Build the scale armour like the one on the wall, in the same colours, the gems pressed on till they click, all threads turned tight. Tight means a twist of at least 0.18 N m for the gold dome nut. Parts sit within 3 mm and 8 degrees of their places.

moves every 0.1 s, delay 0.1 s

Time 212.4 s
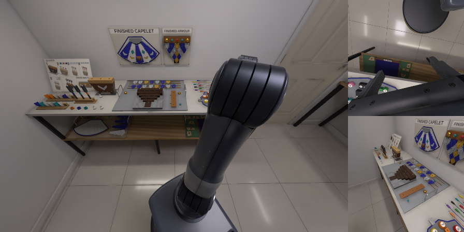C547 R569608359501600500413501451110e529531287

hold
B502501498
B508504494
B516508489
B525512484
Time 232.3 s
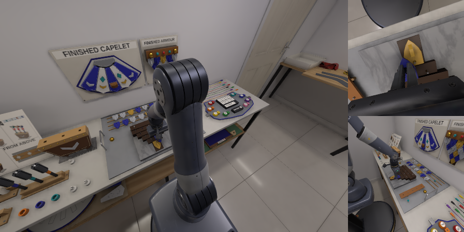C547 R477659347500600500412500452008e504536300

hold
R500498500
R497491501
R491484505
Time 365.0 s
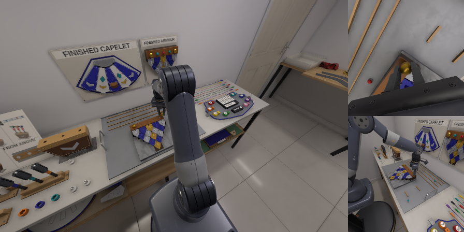C547 R478648391500600500599500485026e502547322

R496500497500494500500
hold
hold
hold
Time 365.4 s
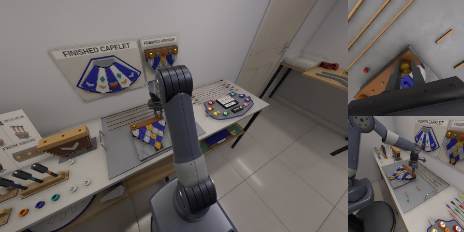C547 R473649388500600500600500508026e500547321

hold
hold
R501499500
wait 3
R501501499
R502503500
R502504500
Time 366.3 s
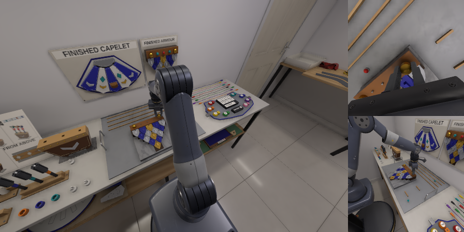C547 R473649388500600500600500508026e500547321

R501504500
R500504499
R500504499500504500500
R501502499500524500500
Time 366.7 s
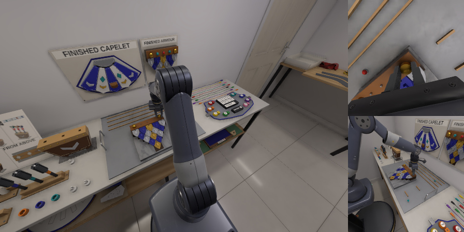C547 R474651388500600500600500507026e500548322

R501500499499546500500
R501499499499557500500
R501499499500559499500
R501499499500559499500
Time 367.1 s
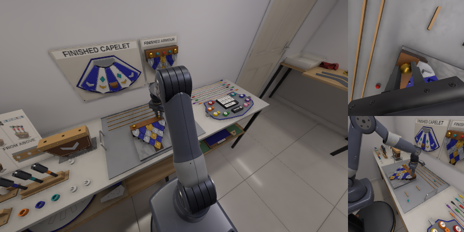C547 R474652388500600500587500451026e500548322

R501499499499559499500
R501499499499559499500
R501499499499559499500
R501499499499558500500
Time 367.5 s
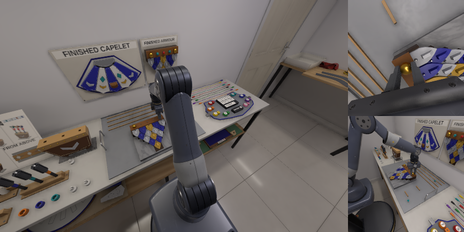C547 R474652388500600500516500401026e500548322

R501499499500559500500
R501499499500560500500
R500499499499559500500
R500499499499559499500
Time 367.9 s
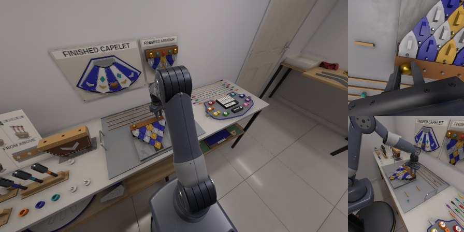C547 R474652388500600500434500425026e500548322

R500499499500559499500
R500499499500559500500
R501499500500559500500
R501499500500559499500
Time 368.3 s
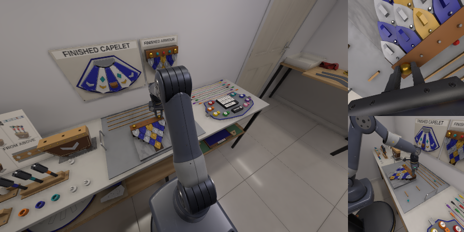C547 R473652388500600500400500492026e500548322

R501499500500559499500
R500499500500560499500
R501499500500558499500
R501499500500559499500
